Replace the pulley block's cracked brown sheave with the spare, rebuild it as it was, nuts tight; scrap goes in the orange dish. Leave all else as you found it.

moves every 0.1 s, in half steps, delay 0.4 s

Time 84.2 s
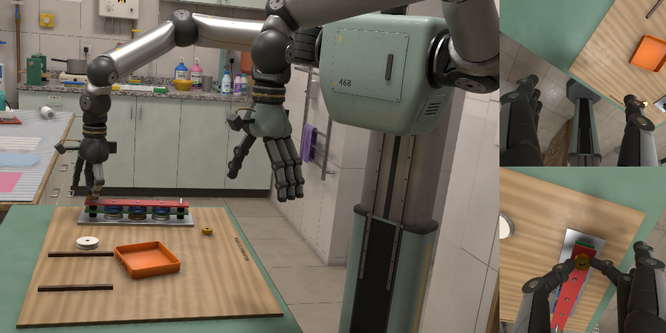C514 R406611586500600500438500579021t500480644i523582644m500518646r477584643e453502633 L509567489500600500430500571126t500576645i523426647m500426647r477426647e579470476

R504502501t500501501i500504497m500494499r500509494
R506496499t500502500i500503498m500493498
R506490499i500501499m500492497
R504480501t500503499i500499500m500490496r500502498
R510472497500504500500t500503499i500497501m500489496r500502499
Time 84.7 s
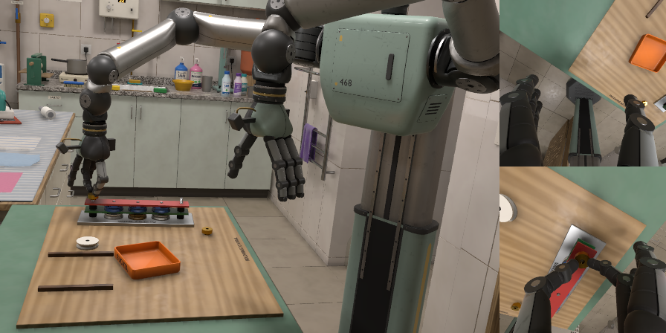C514 R406610586500600500431500572012t500484643i523582643m500514645r477585642e453501633 L509566489500600500430500571126t500576645i523426647m500426647r477426647e579470477

R531468483500522500500t500506498i500497502m500491497r500501499
R541474476500532500500t500495502i500503499m500508504r500505496
R525486487t500498503i500520487m500507505r500513489
Rt500499502m500503504
R503498500
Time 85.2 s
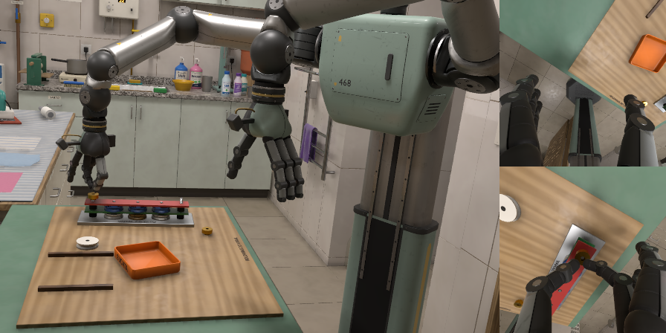C514 R407607585500600500431500573002t500487643i523584642m500506642r477589640e454500634 L509567489500600500430500571126t500576645i523426647m500426647r477426647e579470476

Rt500504500m500496500r500504497
Rm500495500
Rt500500501m500501500
R504496501500520500500t500495500m500508500
R503496500500546500500t500491500m500512500
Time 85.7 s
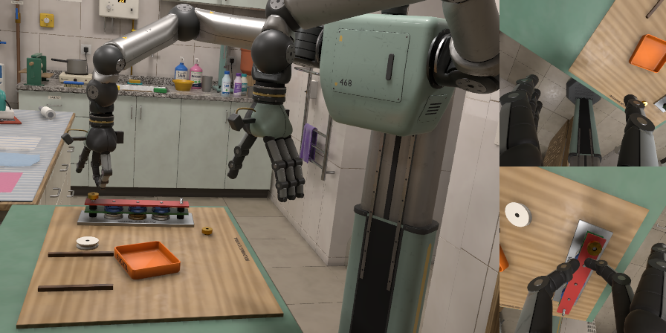C514 R411603582500600500442500582005t500486644i523601631m500509646r477601630e454499636 L509567489500600500430500571126t500576645i523426647m500426647r477426647e579470477

R502496501500574500500t500489500m500514500
R502494501500596500500t500488500m500513500
R500494503500606500500t500490500m500510500
R498494503499608502500
R498494503500608503500
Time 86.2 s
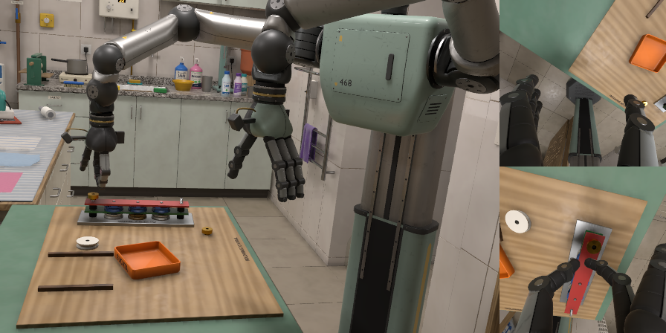C514 R412603582500600500456500590010t500485645i523602630m500512646r477603629e454499636 L509566489500600500430500571126t500576645i523426647m500426647r477426647e579470476

R498494503500610500500e499508492
R498496503500610500500
R496498505500608500500
R495498506500610500500e499508492
R494498505500610500500e497502488
